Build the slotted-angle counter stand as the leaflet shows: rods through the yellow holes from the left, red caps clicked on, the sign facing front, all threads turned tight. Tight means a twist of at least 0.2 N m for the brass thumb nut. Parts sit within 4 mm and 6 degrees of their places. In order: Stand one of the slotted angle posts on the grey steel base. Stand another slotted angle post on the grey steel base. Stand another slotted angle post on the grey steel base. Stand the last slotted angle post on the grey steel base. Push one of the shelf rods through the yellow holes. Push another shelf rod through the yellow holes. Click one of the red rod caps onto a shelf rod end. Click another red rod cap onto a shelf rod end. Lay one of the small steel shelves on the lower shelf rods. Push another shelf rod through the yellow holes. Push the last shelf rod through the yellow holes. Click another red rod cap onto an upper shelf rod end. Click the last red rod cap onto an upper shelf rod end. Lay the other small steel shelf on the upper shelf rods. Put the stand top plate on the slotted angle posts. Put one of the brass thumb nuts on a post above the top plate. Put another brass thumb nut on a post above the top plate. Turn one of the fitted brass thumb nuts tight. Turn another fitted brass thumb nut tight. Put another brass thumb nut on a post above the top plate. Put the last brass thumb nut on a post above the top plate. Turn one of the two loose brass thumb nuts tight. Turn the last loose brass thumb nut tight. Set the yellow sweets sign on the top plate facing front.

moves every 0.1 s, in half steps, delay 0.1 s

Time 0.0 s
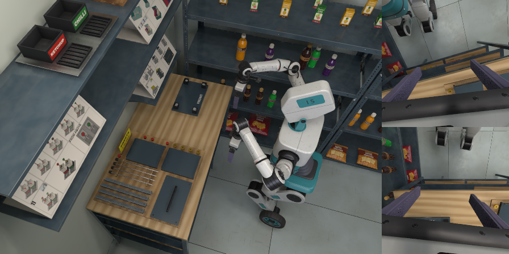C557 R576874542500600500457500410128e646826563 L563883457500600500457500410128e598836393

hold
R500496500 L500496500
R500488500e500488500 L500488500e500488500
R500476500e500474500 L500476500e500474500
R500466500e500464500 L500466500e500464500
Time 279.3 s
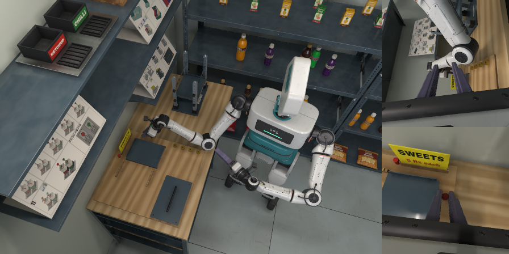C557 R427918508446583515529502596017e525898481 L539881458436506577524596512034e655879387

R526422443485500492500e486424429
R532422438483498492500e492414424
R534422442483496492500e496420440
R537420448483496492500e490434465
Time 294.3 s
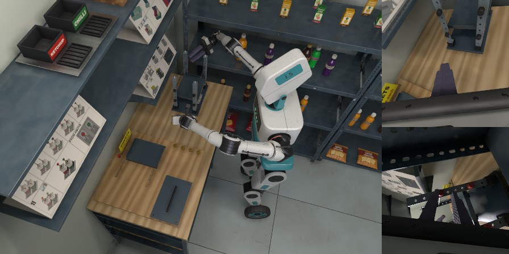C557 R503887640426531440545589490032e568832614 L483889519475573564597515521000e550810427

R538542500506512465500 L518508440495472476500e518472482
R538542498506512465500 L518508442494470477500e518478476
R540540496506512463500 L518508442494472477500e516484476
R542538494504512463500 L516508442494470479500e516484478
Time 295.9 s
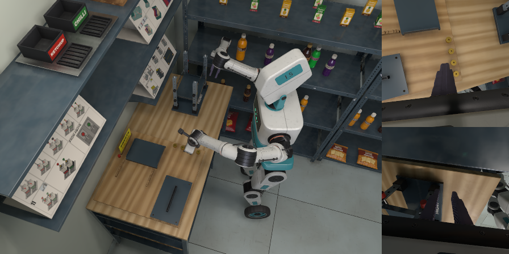C557 R545914624478594473591511461032e545825572 L498896468480594529531478593000e564802403

R579502468498518466500 L517506448495466486500e511512469
R585496467498516466500 L517506448495464486500e511514469
R587490467498518466500 L516506446495464488500e511516469
R589484466498518466500 L517506448495464488500e511518469
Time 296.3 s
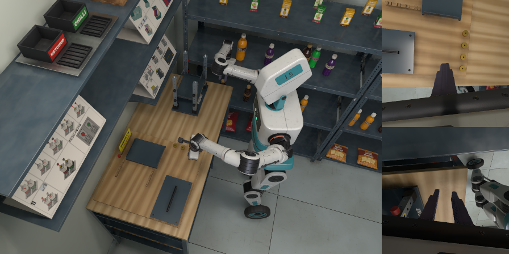C557 R564913617499597474585487448032e543829564 L501897456483596520502480598000e566805396

R593478464499518468500 L517506448493464489500e511520469
R595474464499518468500 L517506448493466491500e511522469
R595468462500518466500 L517506448495464490500e511524469
R592462460500520466500 L517506448495464490500e511528469
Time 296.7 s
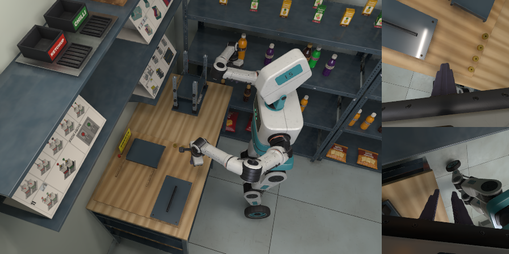C557 R584908609518594473570468437032e542832558 L505898444486598512474485595000e569810388

R590456460501520468500 L517506448493464491500e509530471
R589450463501518468500 L517504450493464493500e509530473
R586444461502520466500 L517504450493464493500e511530473
R582440461502520466500 L517506448493464493500e509536473
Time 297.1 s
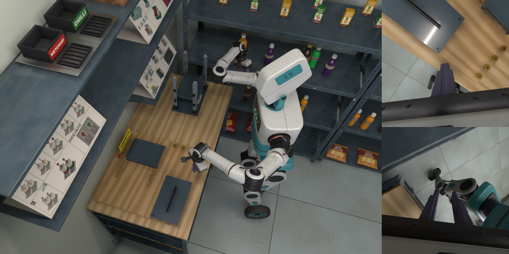C557 R604898600536588470550454427032e542835555 L509899432490599504447491585000e572817381

R578436462503520468500 L515506448493464495500e512528477
R575432464503520468500 L515506448493464495500e512522481
R573430464505520467500 L517504450491464495500e512520483
R567426465505518467500 L517504450491464495500e514514484
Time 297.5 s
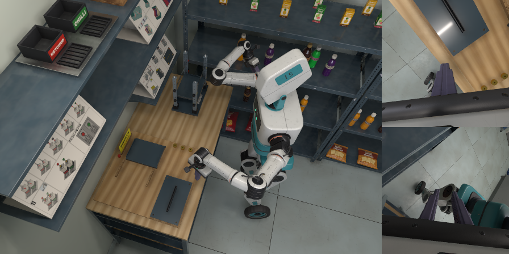C557 R621883591551579465525448419032e541837555 L512900421494600497425498567000e575823376

R561422467504518465500 L517504450491464495500
R557420470506520465500 L517504448492464497500
R553420472507520467500 L515504450492464497500e514516484
R547418473509520467500 L517504450492464497500e512522485
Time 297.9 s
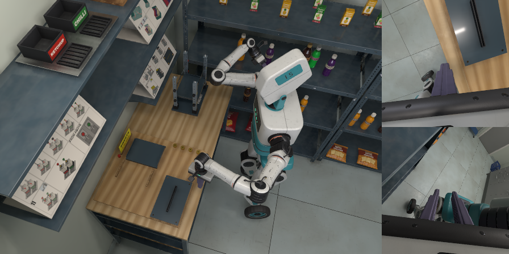C557 R635866584563567461500449414032e541840559 L516901409499600490410503543000e578826373

R543418473509520467500 L517506450492462497500e513512489
R538418476509518469500 L517504450492462499500
R534418478509518469500 L517502450490464499500
R528418477511520467500e507510544 L517504448490464499500
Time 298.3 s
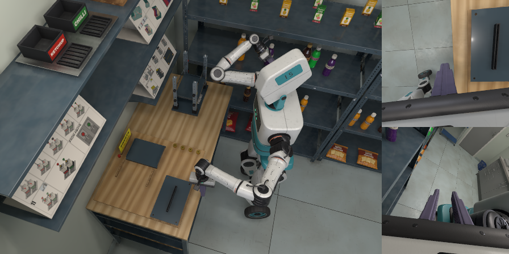C557 R644848578571554455476459412032e542842567 L519902398504599485401506515000e581828370

R520430482509516471500e506506534 L513504456492470499500
R511462491504508485500e502504520 L508502477496486498500
Re501502508
R500498502498500498500
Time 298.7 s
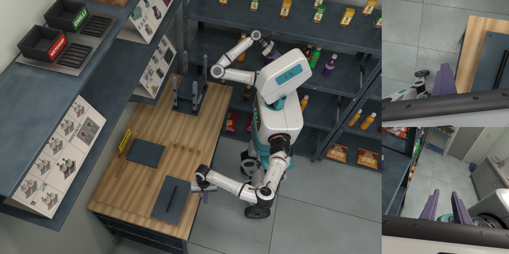C557 R647837574574546451462469413032e542842571 L522903391508598481400508497000e583829369

hold
hold
hold
R500502502
hold
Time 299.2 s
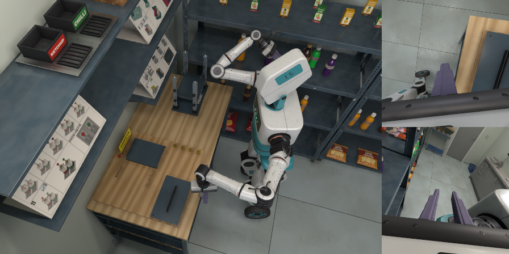C557 R647836574574545451462468413032e542843571 L522903391508598481400508498000e583828369

hold
R507466491507508487500 L506502479496484500500
R514434482513516474500 L513504456490468501500
R512424479515520470500 L519504448490462501500
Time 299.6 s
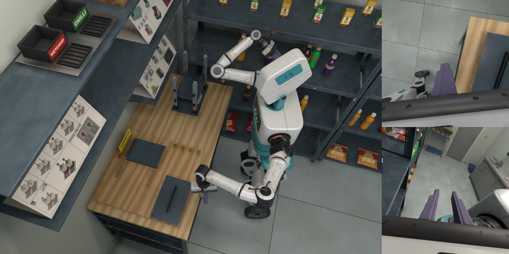C557 R648831573575542449456474414032e543843576 L523903388509597479401507489000e584829369

R508424479513520470500 L519504448490464501500
R504426477513520470500e515498545 L517504450488464501500e511518491
R500428478515520470500e517494543 L517504450488464501500
R495428476515520470500 L517504450490464501500
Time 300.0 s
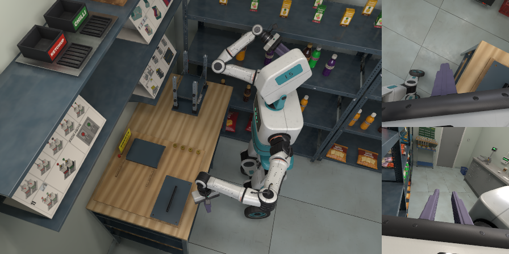C557 R650815568575532442440495420032e547842586 L527904376515596475408504461000e587832367

R492428477513520470500 L515502452490466501500
R486430477513520472500 L512502465492474501500
R482434478515520472500 L510502477494484499500
R479434476515520472500 L505502489496492498500
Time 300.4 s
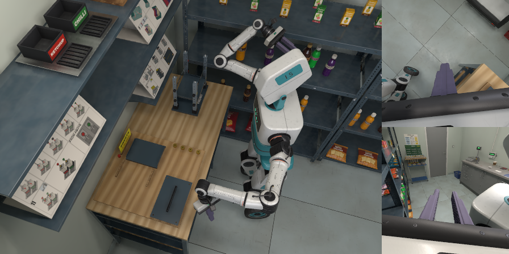C557 R647799563571523434430518431032e552840597 L530905367520594473419500441000e588834366

R475436476515520472500
R473438477515520472500e528482535
R469438477515522472500e525478530
R465440477515522472500e529476531
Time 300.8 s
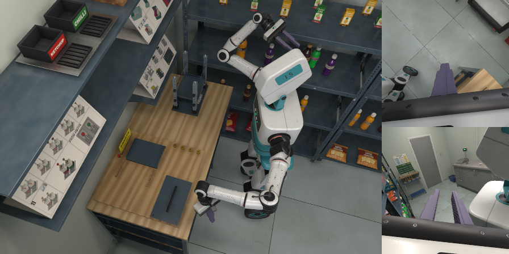C557 R641785558565518426427541446032e558835605 L530905366521594473421500439000e588834366

R461442478515522472500
R457446476515522474500 L500500500
R455448477515522474500
R453450477515522474500
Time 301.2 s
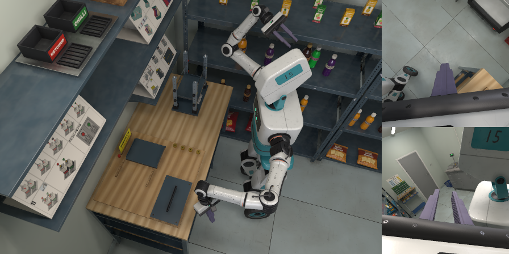C557 R632772553555515418430562465032e565829610 L530905366521594472420500439000e588834366

R449452477515522474500
R445456476516524476500
R441460476518524476500
R439464474516524476500
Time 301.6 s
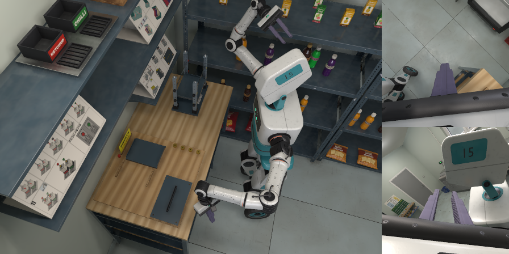C557 R620762548543517412439578486032e570821612 L530905366521594472420500439000e588834366

R437470474516526476500
R435474475516526476500
R433478473516526478500
R429484471516526478500
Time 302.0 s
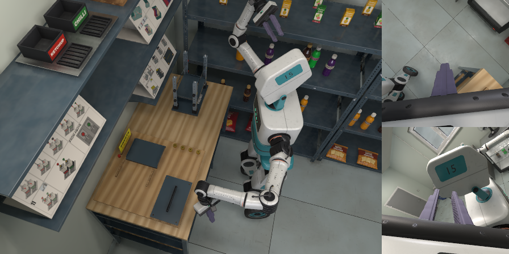C557 R606755542530522407454589506032e573813610 L530905366521594472420500439000e588834366

R427488472516526478500
R425496472516526478500
R425502472514528480500
R422508470514528480500
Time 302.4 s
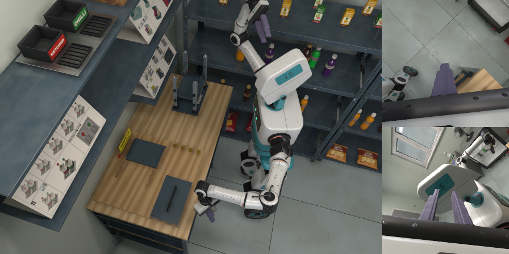C557 R589754536516531406473593526032e575807607 L530905366521594472420500439000e588834366

R422512470516528480500
R425520472516530480500
R425526476514530482500
R426530482514530482500
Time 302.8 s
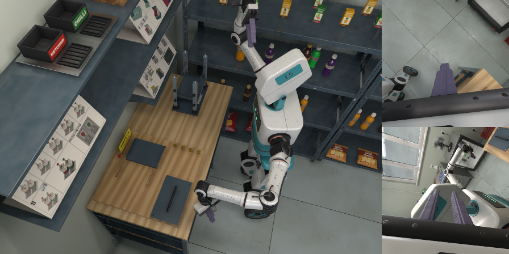C557 R572757529501540409495591540032e574804604 L530905366521594472420500439000e588834366

R426534488514530482500
R431540491514530484500
R436548499516530484500
R445554508516530484500
